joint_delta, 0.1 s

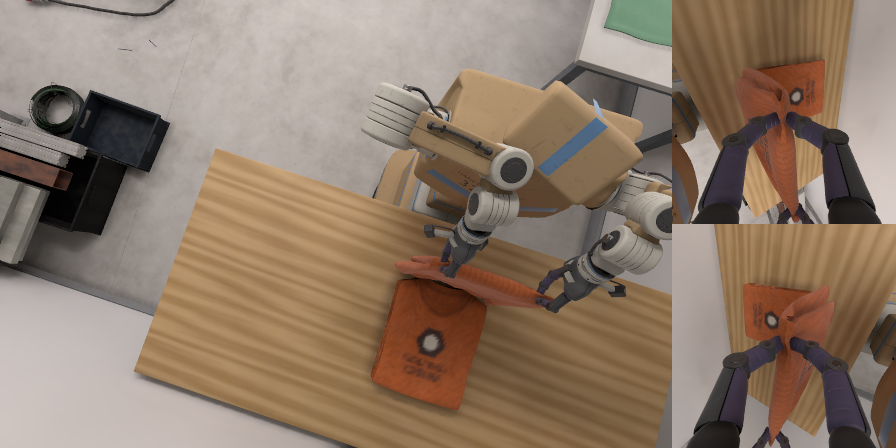R joints 162 15 -97 114 -74 38 8, 328 -110 365, 46 4 -89, -89 -7 -46, 1, tips 0 -6 146, 0 12 146. L joints 162 16 -97 115 -74 38 8, 329 117 365, 46 -4 -89, 89 -7 46, 3, tips 0 9 146, 0 -11 147. Torso joints 432. Base. Camera 396 -351 1216, -10 -3 -99, -31 95 0

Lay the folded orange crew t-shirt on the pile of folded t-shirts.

R476497479485508463477499t500526484i500465478 L477495476481505467470497t500474485i500538476
